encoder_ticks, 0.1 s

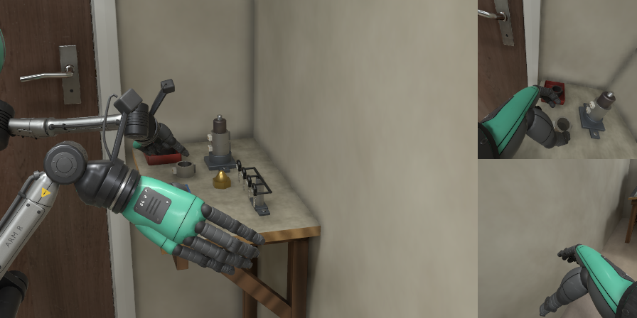R joints 7 23 4 141 11 -82 89, 493 -243 248, 65 50 -57, 58 -81 -6, 96, tips 15 -12 123, 21 106 124, 4 106 125, -13 107 122, -28 104 102. L joints -3 43 -2 115 -14 -99 146, 432 501 76, 62 36 -69, 50 -87 0, 59, tips 15 -10 124, 24 -84 125, 6 -84 125, -10 -40 63, -22 -40 57. Torso joints 270. Base. Camera 432 -1109 692, 9 92 -37, 100 -9 0
2132,2311,2094,3650,2169,1114,3060,96,15,-12,123,21,106,124,4,106,125,-13,107,122,-28,104,102,2018,2541,2021,3354,1887,926,3705,59,15,-10,124,24,-84,125,6,-84,125,-10,-40,63,-22,-40,57,270,0,0,2048

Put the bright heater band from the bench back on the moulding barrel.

2134,2312,2094,3650,2169,1112,3060,96,15,-12,123,21,106,124,4,106,125,-13,107,122,-28,104,102,1985,2513,2021,3379,1852,910,3723,59,15,-10,124,24,-84,125,6,-84,125,-10,-40,64,-22,-40,58,269,0,0,2048
